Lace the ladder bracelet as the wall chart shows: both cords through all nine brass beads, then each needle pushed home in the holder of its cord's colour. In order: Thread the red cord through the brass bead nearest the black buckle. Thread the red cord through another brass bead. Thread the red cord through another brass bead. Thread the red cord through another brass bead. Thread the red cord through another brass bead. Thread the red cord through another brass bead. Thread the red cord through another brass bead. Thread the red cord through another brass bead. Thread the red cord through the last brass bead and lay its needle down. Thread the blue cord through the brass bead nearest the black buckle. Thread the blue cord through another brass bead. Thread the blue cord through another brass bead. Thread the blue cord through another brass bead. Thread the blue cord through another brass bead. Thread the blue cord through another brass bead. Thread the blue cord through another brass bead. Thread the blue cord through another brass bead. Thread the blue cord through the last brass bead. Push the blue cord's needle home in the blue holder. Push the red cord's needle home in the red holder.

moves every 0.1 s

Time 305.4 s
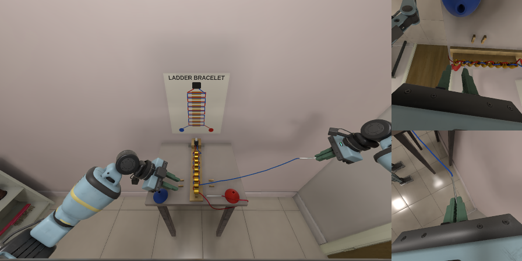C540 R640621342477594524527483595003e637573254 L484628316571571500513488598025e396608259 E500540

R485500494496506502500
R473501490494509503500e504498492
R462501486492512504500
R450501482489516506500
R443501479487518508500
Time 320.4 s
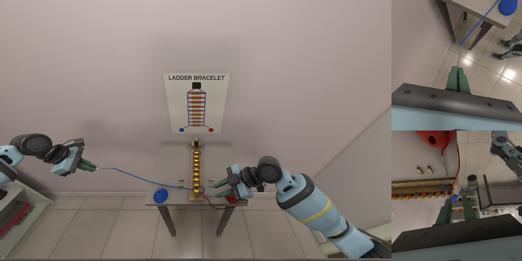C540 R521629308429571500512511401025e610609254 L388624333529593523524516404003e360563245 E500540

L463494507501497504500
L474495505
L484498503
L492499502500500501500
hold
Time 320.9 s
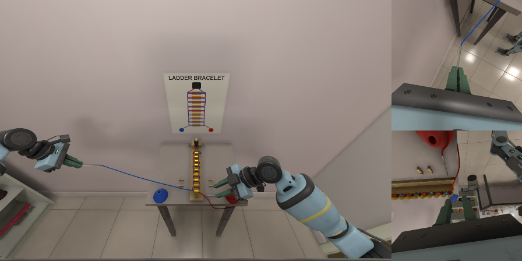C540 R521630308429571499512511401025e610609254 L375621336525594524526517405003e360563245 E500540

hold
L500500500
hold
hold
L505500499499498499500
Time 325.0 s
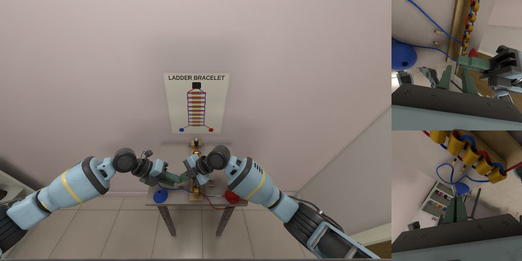C540 R483631321430571500550550429003e581609275 L482626318572570500570428499024e384591267 E500540

L499499500
L496495500500500501500
R501500501502498500500 L493492501
R501500501511489500500 L492492508499500501500
R500500501521479500500 L494494515
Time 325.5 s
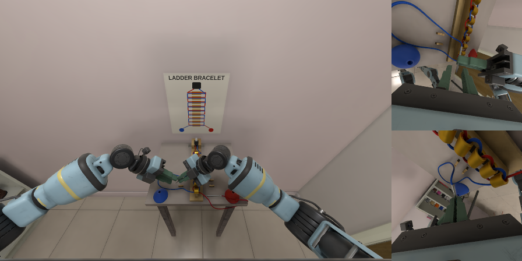C540 R484631322430571500558557442003e582609276 L480624320571571500571429499024e383590268 E500540

R500500500530471500500 L497495519500500500500
R500501500534466500500 L499499519
R500500500537463500500 L501500517
R500500500537463500500 L502502513
R500500500535464500500 L504505507
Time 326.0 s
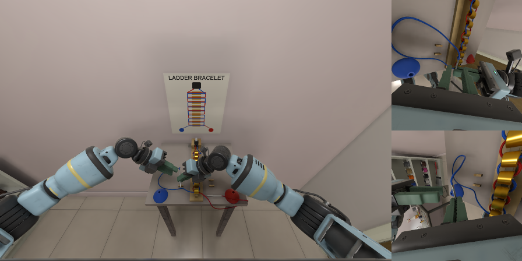C540 R483631321429571501568568529003e586604279 L480623329571571500571429499024e387590272 E500540

R500500500532467500500 L506506502
R500499501526475500500 L506505500
R500500500517484500500 L504504500
R500500500508492500500
hold
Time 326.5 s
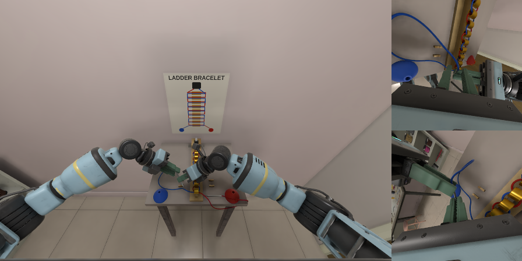C540 R483631322429570501551551570003e587602281 L482625329571571500571429499024e389591273 E500540

L500500500
R500500500500500500500
hold
L500500500500500500476
hold
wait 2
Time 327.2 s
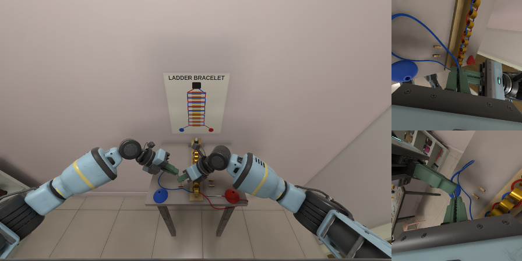C540 R483631322429570501550551570003e587602281 L482625329571571500571429499004e389591273 E500540

hold
hold
R500500500500500500523
hold
hold
hold
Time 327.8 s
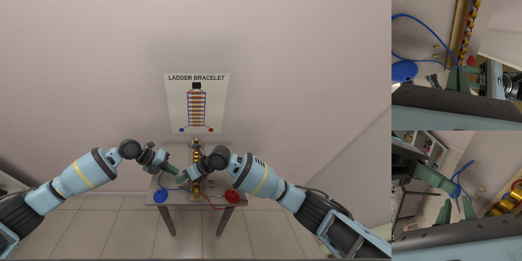C540 R483631322429570501550551570026e587602281 L482626329571571500571429499003e389591273 E500540

R501499500
R503497500
R506495500e507495502 L499500499502501500500
R513491500499502500500 L498499498505505500500
R522488500496504500500 L495498497509509500500
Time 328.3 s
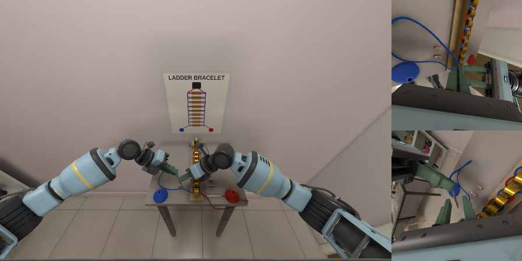C540 R488628322429570501552551568026e591600281 L481625328571571500570429492003e389591273 E500540

R533485501492507500500 L493497495514514500500e492494496
R542485501489510499500 L490498494518518500500
R549486502487513499500 L488497493521521500500
R554490503485514500500 L487498491522523500500
R557493504485514500500 L486498492523524500500
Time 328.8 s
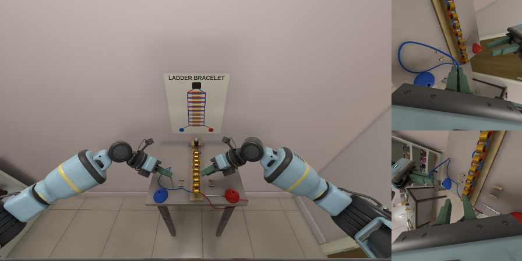C540 R513621323430571500565564542026e608595275 L475624325571570500558442443003e383589269 E500540

R558497504486514500500 L486499491524525500500
R558500504487513500500 L485501491524524500500
R556501505487512500500 L485502491523524500500
R552501505488511500500 L485502491523524500500
R546502504490510500500 L485504491523523500500
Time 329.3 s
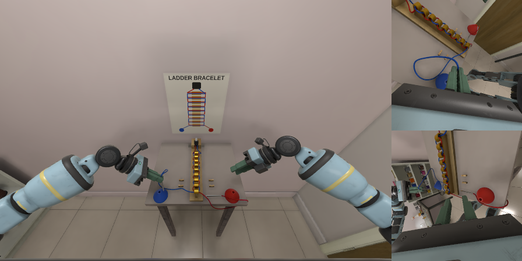C540 R543621326430571500571570509026e624589263 L467625320571570500523477405003e377587262 E500540

R534502503493508500500e515488489 L486503492520520500500
R523501502495505500500 L489503493516517500500
R512500502 L492502495512512500500
R505500501499501499500 L495502497507507500500
L497500499503503500500
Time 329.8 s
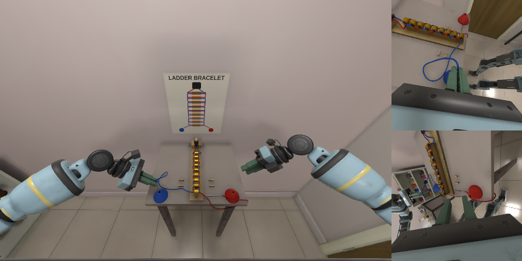C540 R552621326430572500572570500026e629585259 L462626317571570500500500400003e374586257 E500540

R500500500500500500500 L499500500501501500500
hold
hold
hold
L501501500
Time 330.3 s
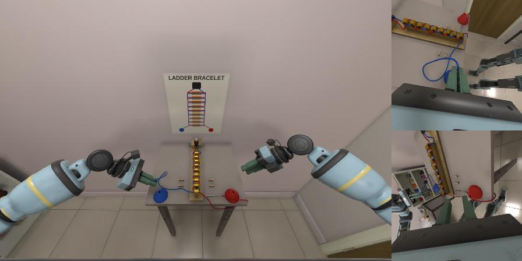C540 R552621326430571500571570500026e629585259 L462626317571570500500500400003e374586257 E500540

L501504500
L500509500
L500512500
L500515500
L501517500
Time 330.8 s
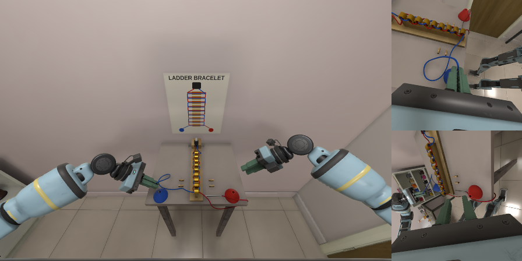C540 R552621326430571500571570500026e629585259 L462632317571570500500500400003e375588257 E500540

L501516499
L500514499
L499511500
L500509500
L500510500
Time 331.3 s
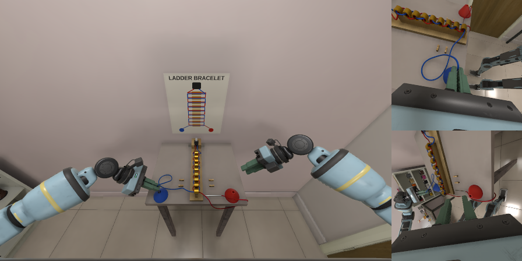C540 R552621327430571500571570500026e629585260 L462637318572570500499501400003e376590257 E500540

L500512500
L500513500
hold
hold
L500509500
L500506500
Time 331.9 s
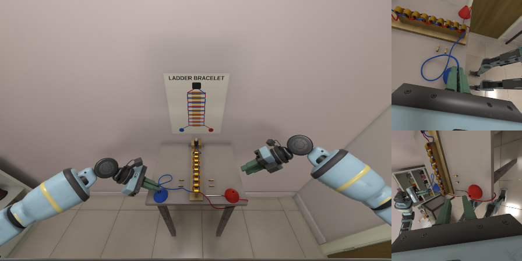C540 R552622326430571500571570500026e629585260 L462637318573569500500501400003e376591256 E500540

L500503500e499496503
L500501500
L500500500
hold
hold
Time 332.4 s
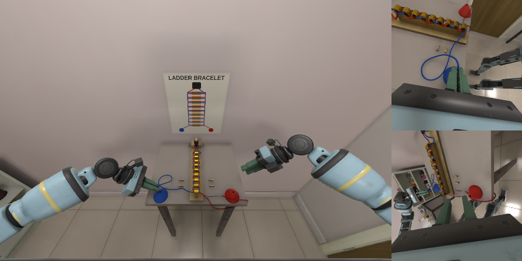C540 R552621326430571500571570500026e629585259 L462637317571570500500500400003e375589256 E500540

L500501500
L500503500
hold
hold
L500503500500500501522
hold
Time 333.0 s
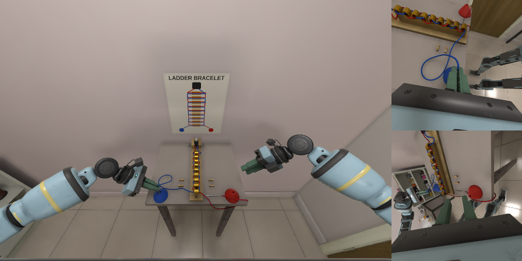C540 R552621326430571500571570500026e629585259 L462637317571570500499501400007e375589257 E500540

hold
hold
hold
hold
hold
L497498500500500500497
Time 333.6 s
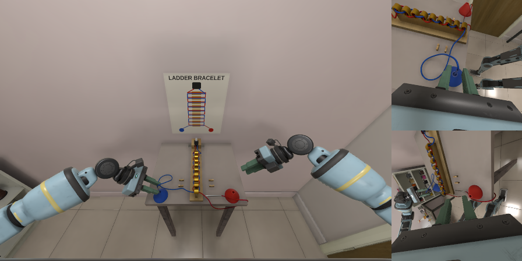C540 R552621326430571500571570500026e629585259 L462637317571571500500500400025e376590257 E500540

L494494500
L491489498
L489484495500500502500
L490479487500500506500
L495477478500500509500
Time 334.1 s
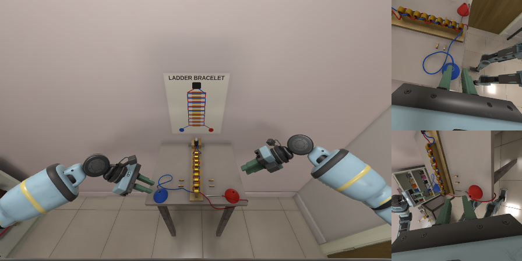C540 R552621326430571500571570500026e629585259 L457629313567575500500501400022e371584254 E500540

L507481474499500513500
L520485475499500517500
L534493484500500519500
L544499494500500519500
L552504502500500519500
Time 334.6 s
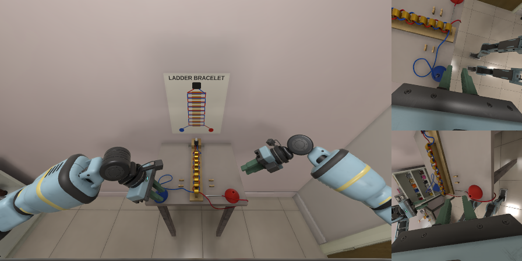C540 R552622326430571500571570500026e629585259 L473624304539592500500500400022e380585267 E500540

L555506506500500519500
L557507507500500519500
L556507507500500518500
L555509508500500515500
L553512510500499512500
